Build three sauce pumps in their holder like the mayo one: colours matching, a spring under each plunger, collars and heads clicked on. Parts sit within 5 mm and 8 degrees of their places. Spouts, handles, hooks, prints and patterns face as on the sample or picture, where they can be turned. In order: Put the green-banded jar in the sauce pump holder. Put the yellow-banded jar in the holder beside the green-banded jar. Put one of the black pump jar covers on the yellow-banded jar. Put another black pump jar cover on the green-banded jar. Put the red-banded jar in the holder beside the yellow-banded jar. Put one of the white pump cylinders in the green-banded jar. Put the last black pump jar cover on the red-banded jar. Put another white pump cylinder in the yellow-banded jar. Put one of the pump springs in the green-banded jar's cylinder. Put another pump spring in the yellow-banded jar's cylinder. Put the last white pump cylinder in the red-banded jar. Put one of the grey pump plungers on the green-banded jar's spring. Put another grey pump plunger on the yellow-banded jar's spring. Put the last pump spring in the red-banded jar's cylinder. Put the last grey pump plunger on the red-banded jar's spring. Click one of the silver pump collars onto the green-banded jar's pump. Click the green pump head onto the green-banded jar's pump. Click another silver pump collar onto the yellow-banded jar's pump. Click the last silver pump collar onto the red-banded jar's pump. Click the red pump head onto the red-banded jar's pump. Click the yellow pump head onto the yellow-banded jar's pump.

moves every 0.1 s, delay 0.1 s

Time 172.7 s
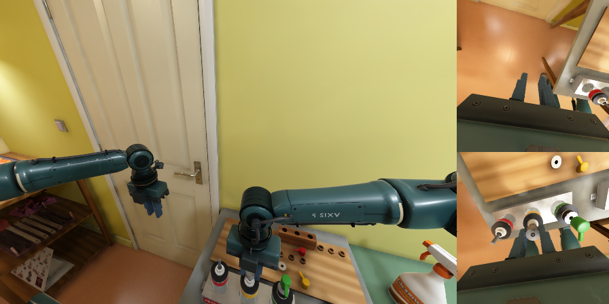C525 R517609305501600503595500468025e588534286 L443600345500600500595500468024e387538295

R500512499506500498500
R500506500
R500503501
R501502502
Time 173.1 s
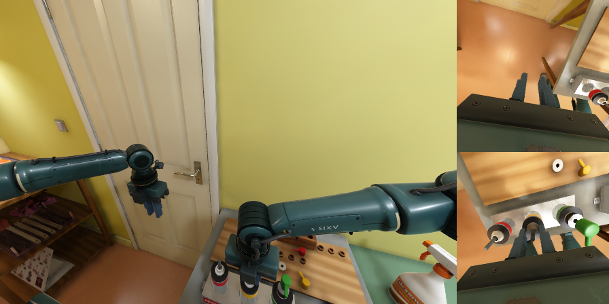C525 R517612305503600508595500468025e587535286 L443600345500600500595500468024e387538295

R501502501498500501500
R500503500496500502500
R500506499495500502500
R500508499495500501500
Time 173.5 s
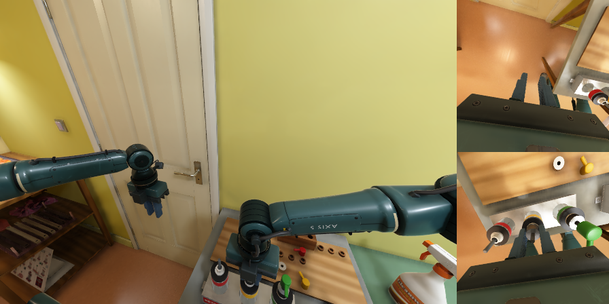C525 R517613305501600504595500469025e587536286 L443600345500600500595500468024e387538295

R500510500e499505501
R500512500499500500500e498503501
R500513500
hold
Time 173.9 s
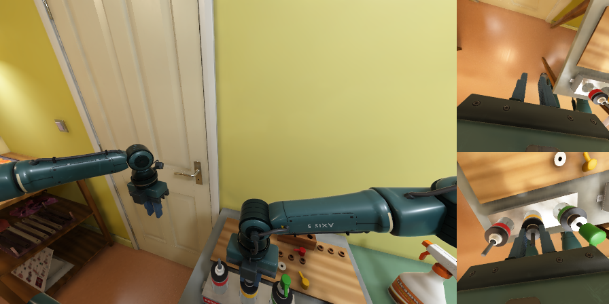C525 R517615305500600501595500468025e587537287 L443600345500600500595500468024e387538295

hold
R500507500
R500502500
R500500500
R500500500500500500515 L502499500
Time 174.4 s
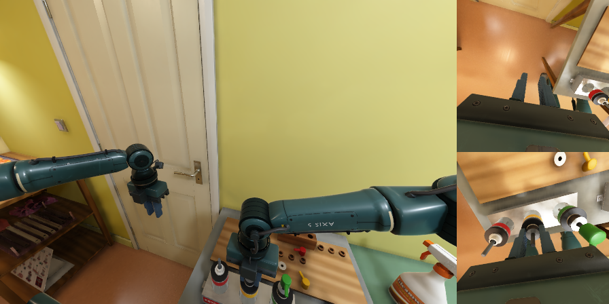C525 R517614305500600500595500468025e587537286 L443600345500600500595500468024e387538295

L511497498
L523496496500500500521
L540501493500498500500
R500498500 L552509491500495500500e527489530
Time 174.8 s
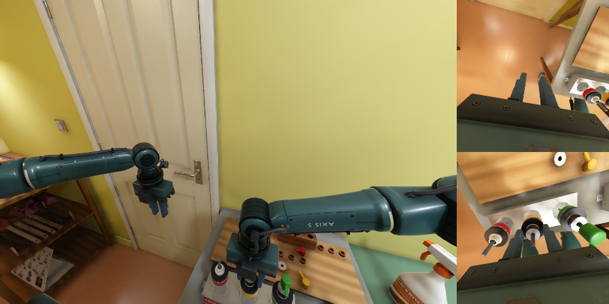C525 R517614305500600500595500468040e587537286 L453599343500600500595500469035e392536300

R501485500 L557514490500495500500
R503470499 L558516490500495500500
R511457498 L557516489500496499500
R521451496500501500500 L558516490500496499500
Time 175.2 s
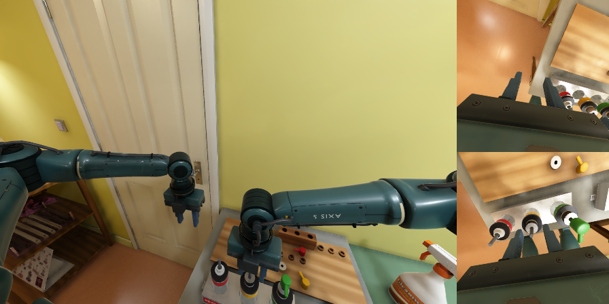C525 R519603304500600500595500468040e590531284 L478606339499600500597501476045e409534315

R539466493500507500500 L558516490500496499500e549501527
R554487490500513500500 L558516490500496499500e554503524
R561500488499514500500 L557516490500496500500e553505519
R562503488499513500500 L557516490500496500500e555509515
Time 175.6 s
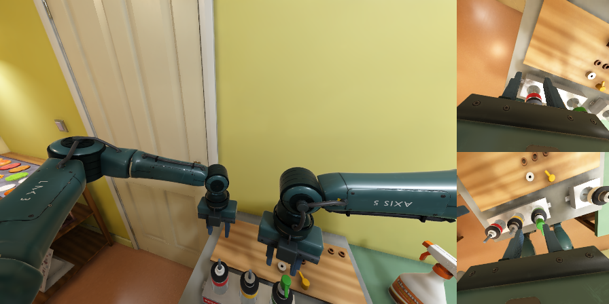C525 R537594301500600501590500457040e603526276 L499613335500600500598500482045e425535323

R562504488500512500500 L557516490500496499500e554510510
R561503489500511500500 L557516490500496499500
R561504488499511500500e534506450 L557517490500495499500
R561503488500512499500 L556519490501495499500
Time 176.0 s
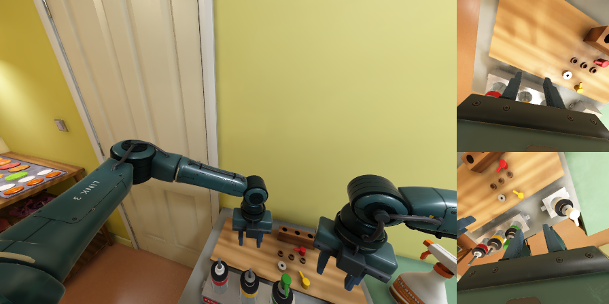C525 R567595296499600500580501440040e627529250 L528620329500600499599500489045e457541328

R561503488500512499500 L553524491501496500500
R561504488499512500500 L547529492500497500500
R562504489500512500500 L533530495
R561503489500512499500 L517527498
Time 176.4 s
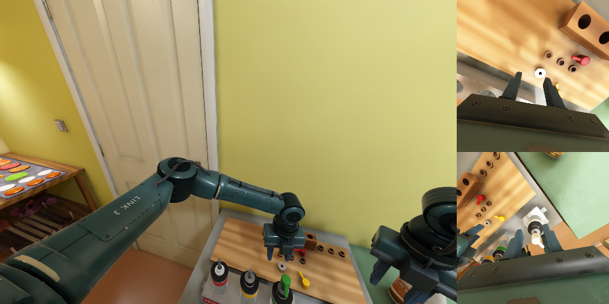C525 R594597290499600500567501426040e635535227 L547632325499600499600501494045e477551323

R561503489500513499500e505508461 L506516500
R559504489500513499500e502506468 L501506501
R547506491500509500500
R534508494500505500500
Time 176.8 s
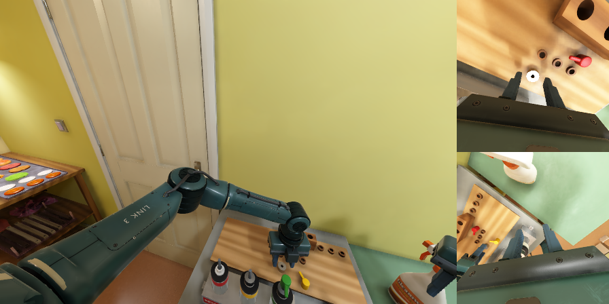C525 R616599286500600500554500416040e637537214 L549636325500600500600500494045e479554322

R517506498
R505502500
hold
hold
hold
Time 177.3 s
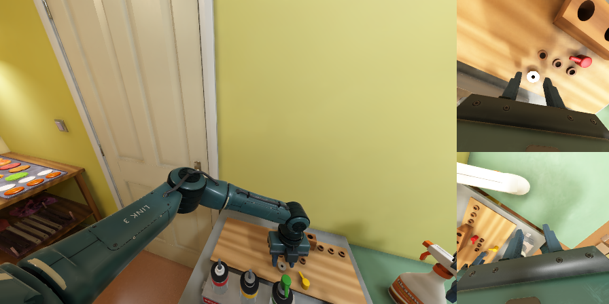C525 R623601285500600500552500415040e637539210 L549636325500600500600500494045e479554322

hold
hold
R499500500
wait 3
R492499509 L500506500
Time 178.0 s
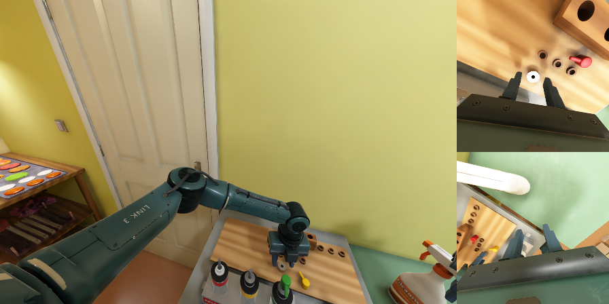C525 R623600285500600500552500415040e637539210 L549636325500600500600500494045e479554322

R483498517500502500513 L501512500e503504498
R479503521499514500500 L500515500e503505498
R479508521499527500500 L500512500500500500468
R479511521500534500500e496494530 L500507500
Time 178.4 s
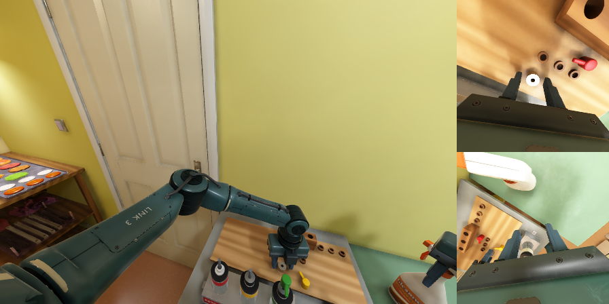C525 R616601292500600500540500408053e636537221 L549641325500600500600500494045e480556321

R478512522500537500500
R475515525500539499500 L500500500
R471518529500539499500
R469520532501539500500
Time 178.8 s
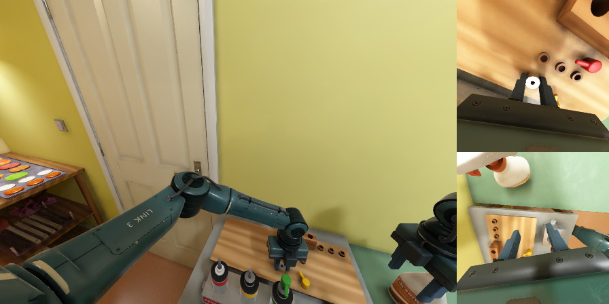C525 R607606301500600499492499400053e635536232 L549642326500600500600500494025e481557321

R468520533501539500500 L500498500
R468520532500539500500 L498485499
R468520532500539500500e477507542 L493469499
R468519532501538500500e475506539 L481457496
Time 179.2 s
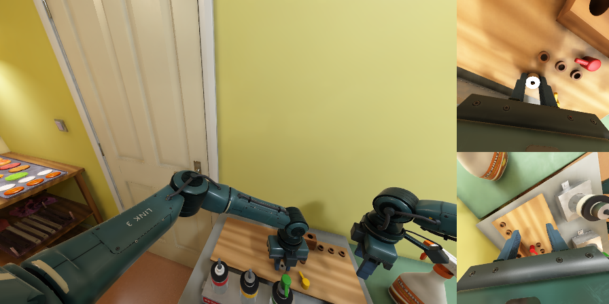C525 R593615315500600499439499421053e627539251 L549639325500600500600500494025e480555322

R470518530501538499500 L469452493
R475516525500539499500 L458454490
R479514521501538500500 L451460488
R480514521501535500500 L447465487e446472503
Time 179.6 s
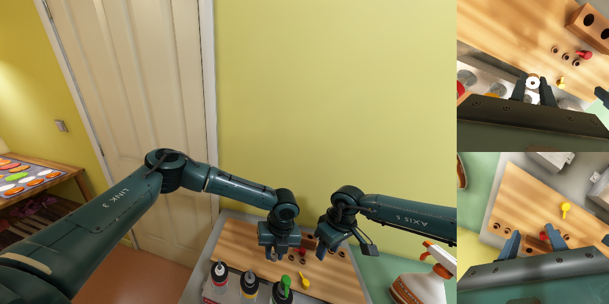C525 R580623327500600499406500467053e617543266 L537621323500600500600500494025e465542327

R479515522500530500500 L445468488e445474498
R479516521500518500500 L444469488
R481517518 L445471487
R489510511501501500500 L454478489
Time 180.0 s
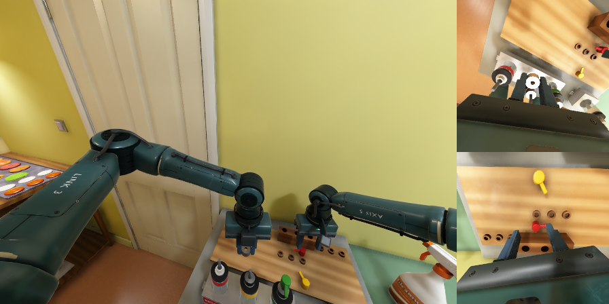C525 R571630337500600499400500509053e607548275 L513606318501600500600499494025e441532326

L466487492
L481495495
L494501498
R500501500
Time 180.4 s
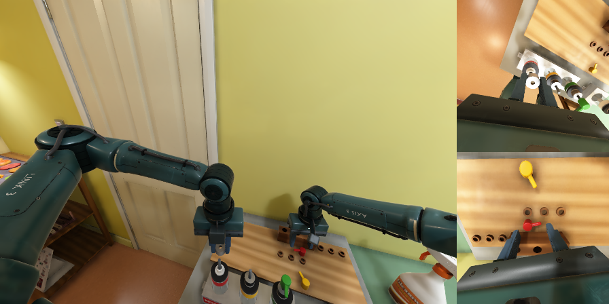C525 R568632340500600500400500510053e603550278 L498599314500600500600500494025e425529322

hold
hold
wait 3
R501500499
hold
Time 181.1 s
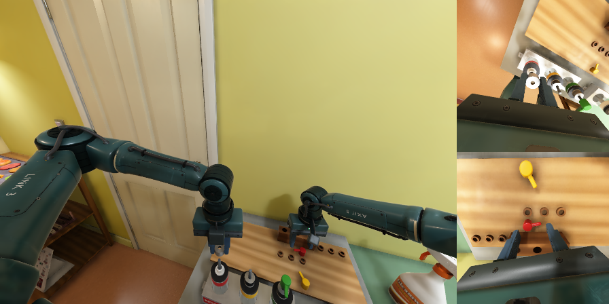C525 R568632339500600500400500509053e603550278 L498600314500600500600500494025e425529322

hold
hold
L499505496
L499510492
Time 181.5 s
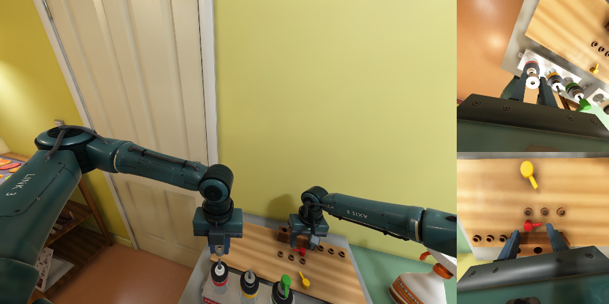C525 R569632339500600500400500509053e604550278 L498600314500600500600500494025e425530322

L499513492
L500512495
L500509498e502501501
L500507499
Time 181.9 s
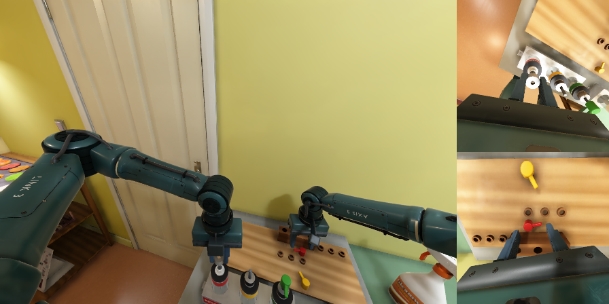C525 R569632339500600500400500509053e604550278 L498605311500600500600500494025e426531323

L500505500
L500505500
L500503501
hold
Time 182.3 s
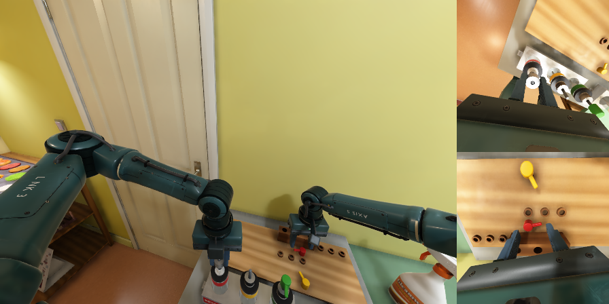C525 R569632339500600500400500509053e604550278 L498607311500600500600500494025e427532323

L500500500
hold
L500501500501500500500
L500508499505500500500
L500515498508500499500
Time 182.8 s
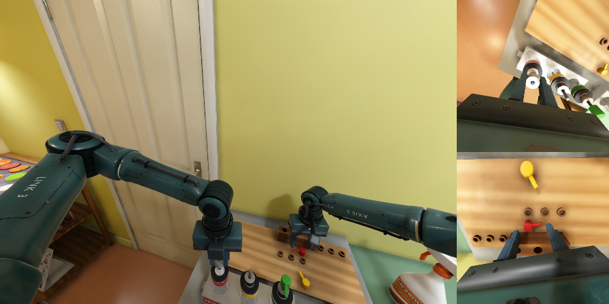C525 R569632339500600500400500509053e604550278 L498608311500600501600500494025e427532323

L500513499507500499500
L500506500
L500502501
L500501502499500500500
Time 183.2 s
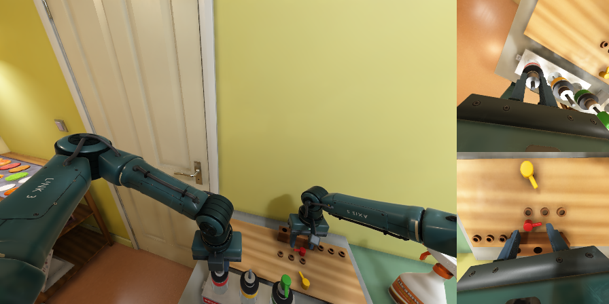C525 R569632339500600500400500509053e604550278 L498613311501600509600500494025e429534324

L500502502497500500500
L500503500495500500500
L500506499495500500500
L500508500495500500500
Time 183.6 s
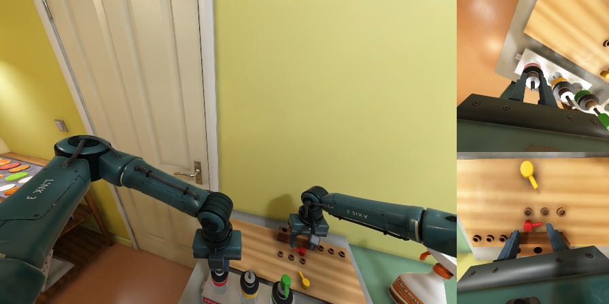C525 R569632339500600500400500509053e604550278 L498614311501600504600500494025e428535324

L500510500
L500513500
L500513500
L500513500499500500500
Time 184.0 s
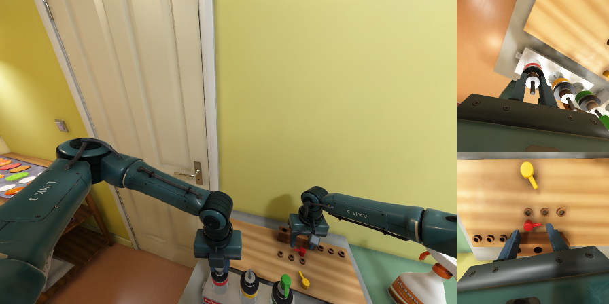C525 R569632340500600500400500509053e604550278 L498615312500600501600500494025e428537325

hold
hold
R500508501 L500507500
R500516501 L500502500
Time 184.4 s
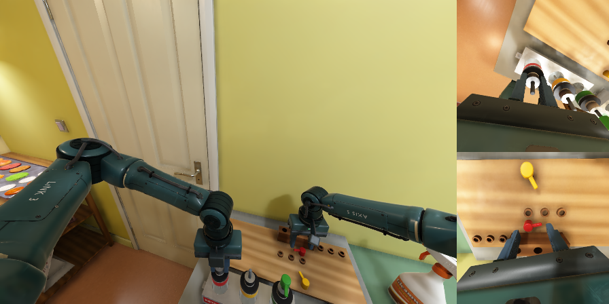C525 R569633340500600500400500509053e604550278 L498615312500600500600500494025e428537325

R500519500 L500501500
R500515500500500500475 L500501500500500500515
R500509500
hold
